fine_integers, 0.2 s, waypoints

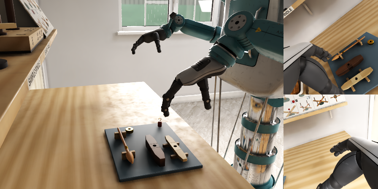R 353 -345 220, 35 72 -59, 88 -47 -5, 96, tips 15 -12 123, 24 105 124, 6 106 125. L 355 169 154, 1 -14 -99, -100 -8 0, 96, tips 15 12 123, 24 -105 124, 6 -106 125. Base. Camera 582 716 388, -18 -93 -33, -98 19 1
35343,-34506,22043,-21019,-12185,-10174,9600,1508,-1199,12309,2378,10535,12436,619,10630,12534,35540,16857,15410,22403,-20602,1567,9600,1514,1201,12308,2380,-10538,12435,601,-10615,12531,0,0,0

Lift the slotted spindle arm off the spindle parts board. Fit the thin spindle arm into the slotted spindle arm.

35522,-33313,21822,-21008,-12479,-10026,9600,1508,-1099,12309,2378,10235,12536,619,10531,12534,35534,16837,15425,22373,-20611,1570,9600,1513,1192,12311,2322,-10563,12425,606,-10616,12530,2,1,0
